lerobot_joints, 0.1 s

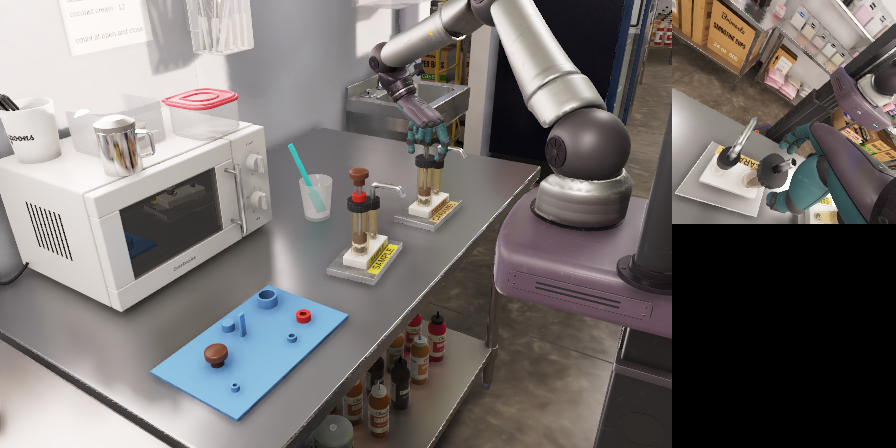R joints 45 58 21 61 152 -101 -11, 445 -333 181, 0 0 -100, -98 21 0, 62, tips 12 7 124, 23 85 126, 6 85 125, -10 42 59, -22 40 53. Torso joints 811. Base. Camera -25 889 660, 45 -76 -46, -87 -50 -3
{"j1.pos": 45.1, "j2.pos": 58.2, "j3.pos": 21.4, "j4.pos": 60.8, "j5.pos": 152.4, "j6.pos": -100.6, "j7.pos": -11.3, "grip.pos": 65, "thumb_x.pos": 12.0, "thumb_y.pos": 7.2, "thumb_z.pos": 124.5, "index_x.pos": 23.4, "index_y.pos": 84.9, "index_z.pos": 125.8, "middle_x.pos": 5.8, "middle_y.pos": 84.5, "middle_z.pos": 125.3, "ring_x.pos": -10.1, "ring_y.pos": 41.6, "ring_z.pos": 58.6, "little_x.pos": -22.0, "little_y.pos": 40.2, "little_z.pos": 53.5, "t1.pos": 811.2, "forward.pos": 0.0, "left.pos": 0.0, "turn_left.pos": 0.0}

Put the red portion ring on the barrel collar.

{"j1.pos": 45.3, "j2.pos": 54.9, "j3.pos": 22.0, "j4.pos": 59.6, "j5.pos": 152.7, "j6.pos": -104.8, "j7.pos": -12.5, "grip.pos": 66, "thumb_x.pos": 15.0, "thumb_y.pos": 8.2, "thumb_z.pos": 124.5, "index_x.pos": 23.3, "index_y.pos": 85.6, "index_z.pos": 125.7, "middle_x.pos": 6.8, "middle_y.pos": 85.5, "middle_z.pos": 125.3, "ring_x.pos": -10.2, "ring_y.pos": 41.5, "ring_z.pos": 60.6, "little_x.pos": -20.9, "little_y.pos": 39.2, "little_z.pos": 57.5, "t1.pos": 811.2, "forward.pos": -0.1, "left.pos": 0.3, "turn_left.pos": 0.0}
